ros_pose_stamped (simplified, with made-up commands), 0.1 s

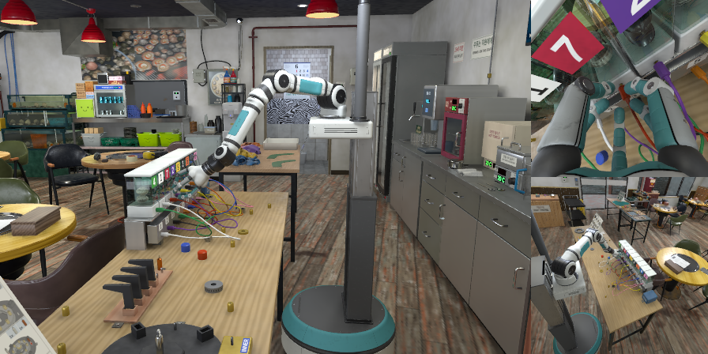R 705 448 1004, 80 3 -60, -60 -2 -80, 33, tips 0 -25 147, 24 -7 146, 15 20 146, -15 20 146, -23 -8 147. Base. Camera 137 2077 1418, 12 -97 -21, -99 -12 -1
pose: {position: {x: 0.7050, y: 0.4477, z: 1.0035}, orientation: {x: -0.645, y: 0.621, z: -0.311, w: 0.320}}
gripper: {position: 0.0334}
thumb: {thumb_x: 0.0000, thumb_y: -0.0247, thumb_z: 0.1468}
index: {index_x: 0.0237, index_y: -0.0073, index_z: 0.1462}
middle: {middle_x: 0.0147, middle_y: 0.0197, middle_z: 0.1464}
ring: {ring_x: -0.0148, ring_y: 0.0200, ring_z: 0.1462}
little: {little_x: -0.0234, little_y: -0.0077, little_z: 0.1466}
base: {forward: 0.0000, left: 0.0000, turn_left: 0.000}

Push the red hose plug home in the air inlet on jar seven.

pose: {position: {x: 0.7089, y: 0.4475, z: 0.9840}, orientation: {x: -0.643, y: 0.622, z: -0.309, w: 0.322}}
gripper: {position: 0.0328}
thumb: {thumb_x: 0.0000, thumb_y: -0.0242, thumb_z: 0.1471}
index: {index_x: 0.0239, index_y: -0.0080, index_z: 0.1464}
middle: {middle_x: 0.0147, middle_y: 0.0195, middle_z: 0.1464}
ring: {ring_x: -0.0148, ring_y: 0.0199, ring_z: 0.1455}
little: {little_x: -0.0234, little_y: -0.0076, little_z: 0.1466}
